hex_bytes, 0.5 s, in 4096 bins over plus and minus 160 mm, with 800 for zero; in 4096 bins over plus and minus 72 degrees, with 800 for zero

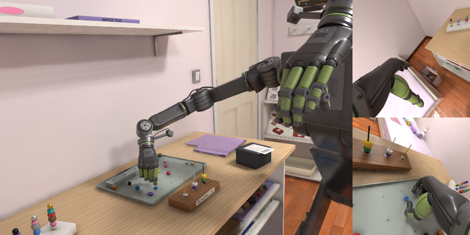R -118 478 985, 1 100 -3, 17 -3 -98, 15, tips 17 26 107, 17 68 108, 7 44 74, -10 40 66, -22 39 60. L 213 108 459, 0 100 0, 85 0 53, 96, tips 15 12 123, 21 -106 124, 4 -106 125, -13 -107 122, -28 -104 102. Base. Camera 511, -2 22 97, 100 7 0

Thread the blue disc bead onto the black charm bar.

7FD809952800800800DE78068088018097FB8018008008008048018008037FF7FE800800800800800800000800800800800800800800800800800800800800800800800800800
